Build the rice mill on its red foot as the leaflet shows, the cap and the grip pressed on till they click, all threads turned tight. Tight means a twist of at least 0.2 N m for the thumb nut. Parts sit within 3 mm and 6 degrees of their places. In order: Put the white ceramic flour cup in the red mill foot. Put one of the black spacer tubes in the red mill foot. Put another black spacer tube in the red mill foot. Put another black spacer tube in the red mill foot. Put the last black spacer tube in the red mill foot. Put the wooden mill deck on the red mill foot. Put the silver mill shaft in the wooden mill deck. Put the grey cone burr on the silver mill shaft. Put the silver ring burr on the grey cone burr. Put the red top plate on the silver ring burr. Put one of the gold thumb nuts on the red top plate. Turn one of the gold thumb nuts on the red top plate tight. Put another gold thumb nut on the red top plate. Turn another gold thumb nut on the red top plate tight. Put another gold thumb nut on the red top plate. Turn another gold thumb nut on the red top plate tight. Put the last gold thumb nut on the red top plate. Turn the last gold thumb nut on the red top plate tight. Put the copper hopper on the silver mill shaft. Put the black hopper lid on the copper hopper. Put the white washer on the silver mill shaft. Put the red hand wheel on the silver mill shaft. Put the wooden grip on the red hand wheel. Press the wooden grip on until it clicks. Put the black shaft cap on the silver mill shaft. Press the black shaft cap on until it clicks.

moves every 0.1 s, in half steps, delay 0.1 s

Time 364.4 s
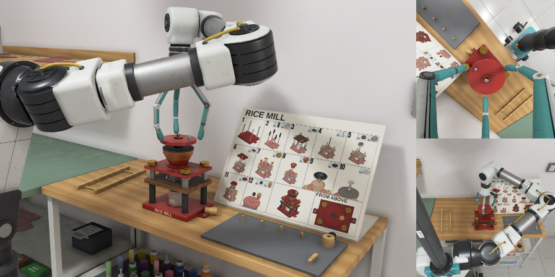C513 R482561540500600499405500531098t500445699i548528699m451528700e516506461

R557486473493504514500t500512500i489494500m510494500
R565498471493506514500t500512500i489494500m510494500
R567506471493506514500t500512500i490494500m510494500
R567508471493506514500t500512500i490494500m510494500
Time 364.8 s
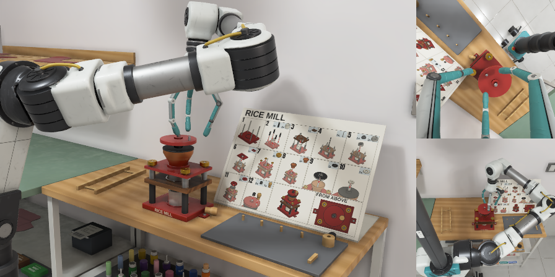C513 R490560536492600495406494533070t500460699i536521699m463521700e517508457

R567508471493506514500t500511500i490494500m511494500
R565510471493506514500t500511500i490494500m511494500
R563518471491506514500t500504500i496498500m509495500
R559528473491506514500t500504500i496498500e501520480
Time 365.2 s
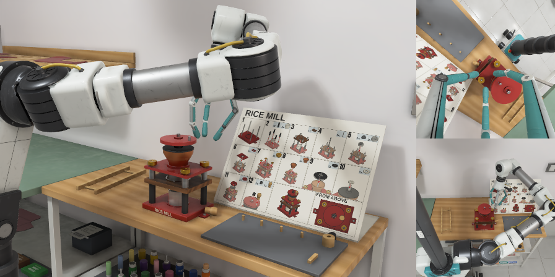C513 R502562531482598491408487537038t500476699i523513699m478513700e517513451

R549542478495504512500i496498499m503498499e499516482
R535556484t500507498i490494497m507496497
R520568491t500500501i499500500m501499500
R506574498500500500500t500498501i502501501m498501501
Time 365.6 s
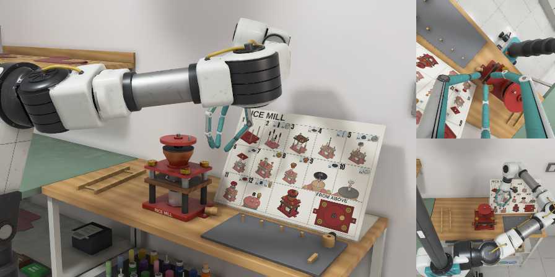C513 R509571528476597489410482539025t500480699i516509698m484509698e517516448

R496578500
R494580500
R494580500
R494580500
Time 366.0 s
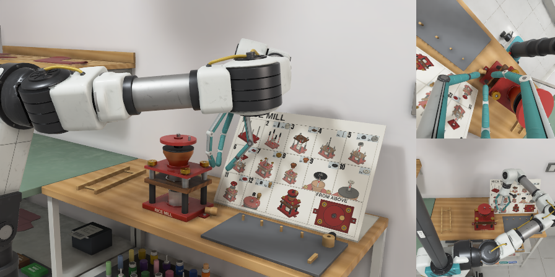C513 R509584528476597489410482539032t500477700i519511699m481511699e517520447

R494580502
R492578502
R492570502
R494560500
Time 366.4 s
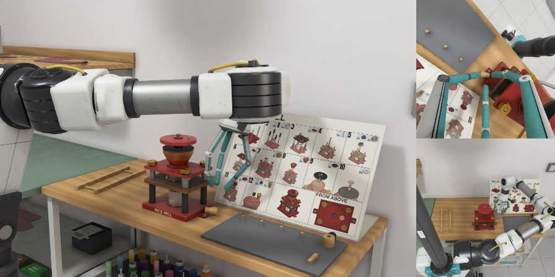C513 R508597528476597489410483539032t500477700i519511699m481511699e518524448

R494538500
R496520500
hold
hold
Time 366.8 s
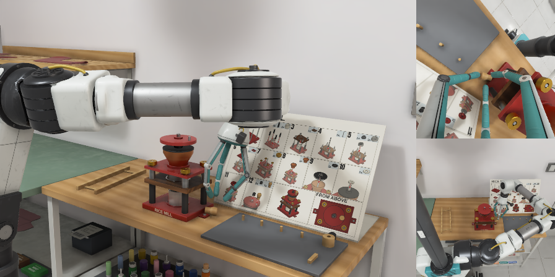C513 R508602528476597489410483539032t500477700i519511699m481511699e518525448

hold
hold
R492510502
R488524507500502498500
R486540507
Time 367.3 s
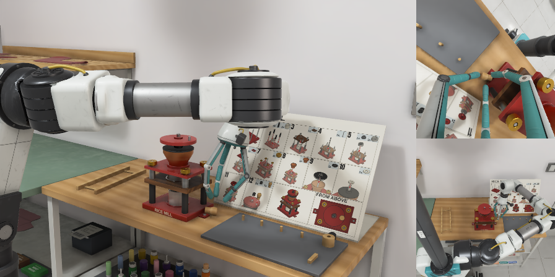C513 R507604529477597489410483539032t500477700i519511699m481511699e518526448

R490550506
R492548502
R496540500
R496524500
